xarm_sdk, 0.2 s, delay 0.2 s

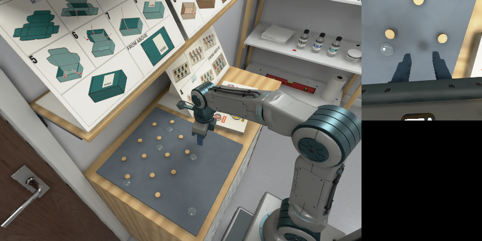R 460 -95 53, 0 1 -100, 21 -98 0, 37. Base. Camera 219 368 763, 38 -53 -76, -83 -56 -4
arm.set_servo_cartesian([459.6, -94.7, 53.4, -179.7, -0.2, 12.0])
arm.set_gripper_position(289)
base.move(0.0, 0.0, 0.0)

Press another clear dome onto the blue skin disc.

arm.set_servo_cartesian([453.1, -30.8, 42.5, -179.5, -0.2, 12.0])
base.move(0.0, 0.1, 0.0)
